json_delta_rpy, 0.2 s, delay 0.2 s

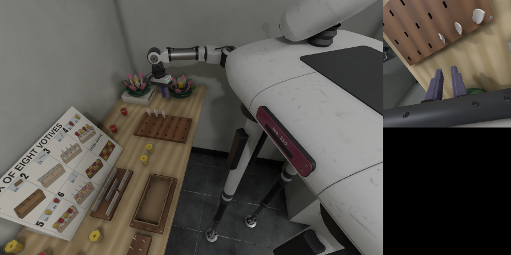R 677 305 134, -13 -10 -99, 71 68 -16, 17. Base. Camera -153 407 768, 65 -20 -74, -30 -95 0

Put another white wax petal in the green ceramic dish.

{"arm": {"position": {"x": -11.2, "y": 8.1, "z": -16.8}, "rotation": {"roll": -0.2, "pitch": -0.1, "yaw": 4.1}}}
